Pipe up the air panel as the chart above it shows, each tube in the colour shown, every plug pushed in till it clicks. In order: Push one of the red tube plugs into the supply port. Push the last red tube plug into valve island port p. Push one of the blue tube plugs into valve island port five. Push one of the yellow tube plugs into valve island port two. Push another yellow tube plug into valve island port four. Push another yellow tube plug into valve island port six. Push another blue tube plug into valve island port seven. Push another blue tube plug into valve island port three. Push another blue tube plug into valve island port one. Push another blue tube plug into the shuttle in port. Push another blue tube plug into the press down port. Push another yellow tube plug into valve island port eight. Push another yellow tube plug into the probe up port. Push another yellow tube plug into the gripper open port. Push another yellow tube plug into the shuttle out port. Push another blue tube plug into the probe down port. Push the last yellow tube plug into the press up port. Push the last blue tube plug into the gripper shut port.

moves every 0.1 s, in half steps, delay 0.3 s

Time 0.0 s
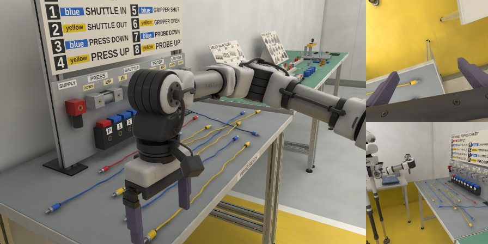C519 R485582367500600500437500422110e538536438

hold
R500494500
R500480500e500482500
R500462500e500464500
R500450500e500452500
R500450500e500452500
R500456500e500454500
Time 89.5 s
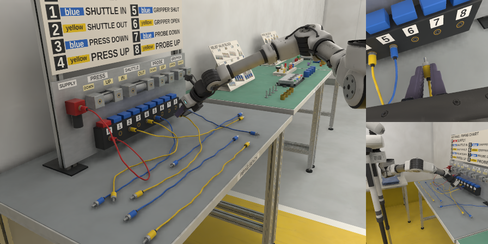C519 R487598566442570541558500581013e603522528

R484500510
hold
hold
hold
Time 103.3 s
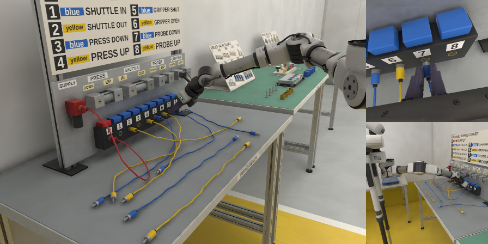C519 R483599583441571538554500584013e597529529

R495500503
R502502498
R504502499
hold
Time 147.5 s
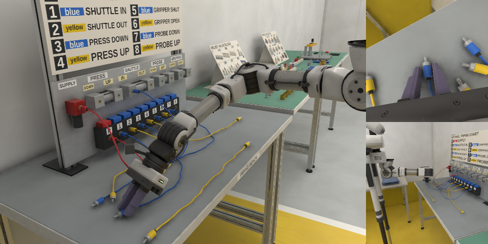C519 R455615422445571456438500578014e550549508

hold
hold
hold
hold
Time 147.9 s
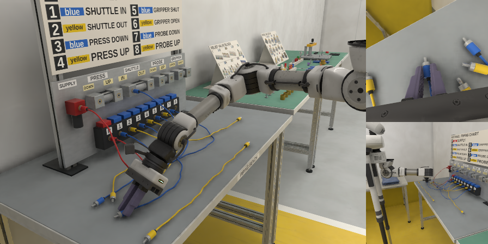C519 R455615422445571456438500578013e550549508

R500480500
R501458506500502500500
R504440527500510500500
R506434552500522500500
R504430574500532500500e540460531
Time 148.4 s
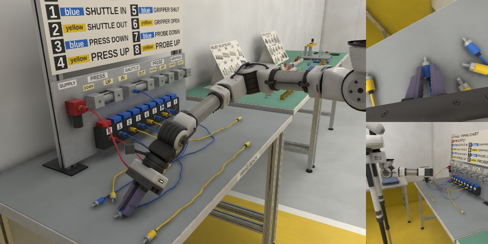C519 R455613422445571456438500578014e551547508

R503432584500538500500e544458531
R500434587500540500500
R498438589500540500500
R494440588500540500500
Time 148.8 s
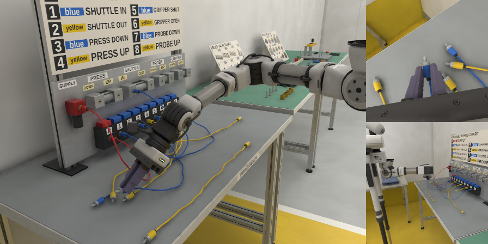C519 R456600433438571466451500587014e558539514

R490440589500540500500
R487440591500540500500
R485444593500540500500
R479444590500540500500
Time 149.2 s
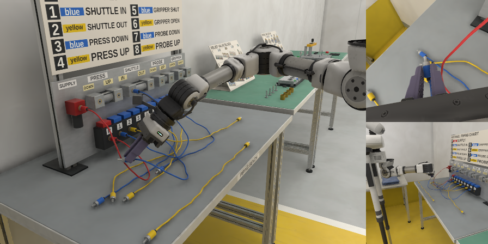C519 R455587451431571484478500597013e565533518

R475446589502540500500e497462491
R471448591502542500500e488462486
R465452590500542500500e482468483
R460458585500540500500
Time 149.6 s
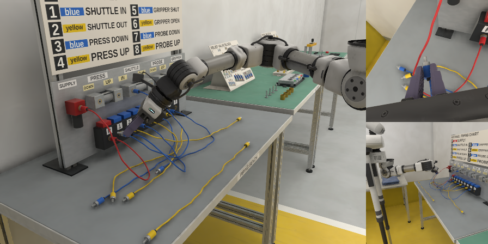C519 R452575470429571504506501600013e567527518

R455466578500540500500
R453478563502538500500
R456488550502536500500
R462494532502524500500
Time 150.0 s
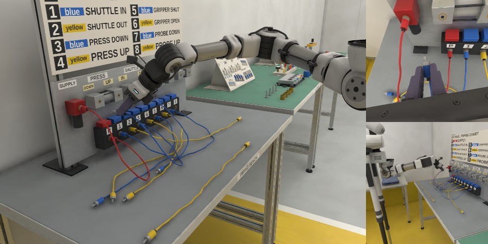C519 R444566488433571524534500594013e562522514

R470498522500514500500
R484500512
hold
hold
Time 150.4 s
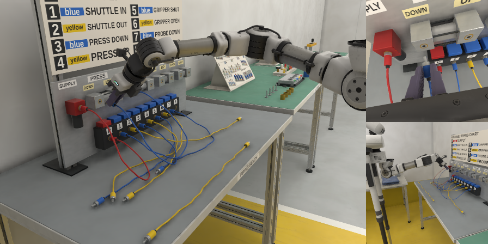C519 R436563497440571537553500585013e554522508

hold
R496502499497498493500
R492502501492496487500
R489502502490496486500
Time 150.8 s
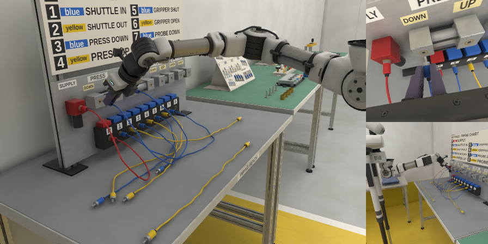C519 R435563498440571538554500584013e554522508

R493502505493498491500
R491502505
R487500508500500498500
R484500510
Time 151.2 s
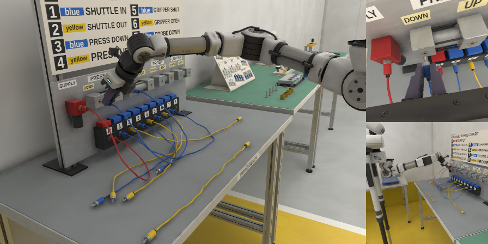C519 R433564498445577533552500585013e551522506

R484500512
R480500511
R480500511
R480500511
